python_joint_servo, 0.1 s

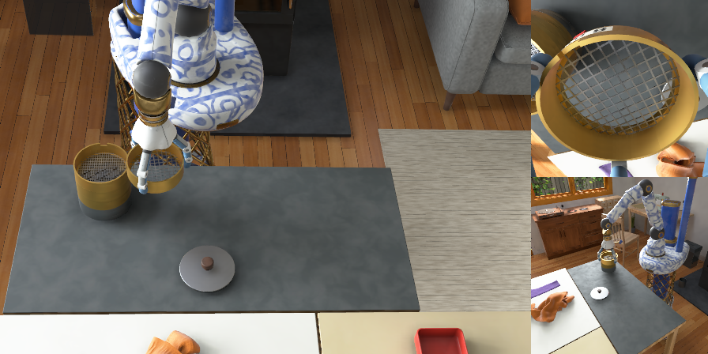R joints 33 15 1 116 -1 49 -49, 390 -209 182, 0 -1 -100, 95 30 0, 119, tips 0 -70 147, 58 32 147, -57 32 147. Torso joints 541. Base. Camera 1459 -555 1441, -57 33 -75, 43 90 7
arm.servo_j([0.581, 0.256, 0.023, 2.028, -0.016, 0.849, -0.853])
arm.gripper.move(0.119)
arm.move_thumb(0.000, -0.070, 0.147)
arm.move_index(0.058, 0.032, 0.147)
arm.move_middle(-0.057, 0.032, 0.147)
torso.move(0.541)
base.move(0.000, 0.000, 0.000)

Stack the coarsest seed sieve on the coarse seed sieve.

arm.servo_j([0.680, 0.240, -0.031, 2.053, 0.001, 0.844, -0.950])
arm.gripper.move(0.104)
arm.move_thumb(0.000, -0.061, 0.149)
arm.move_index(0.046, 0.024, 0.148)
arm.move_middle(-0.045, 0.024, 0.148)
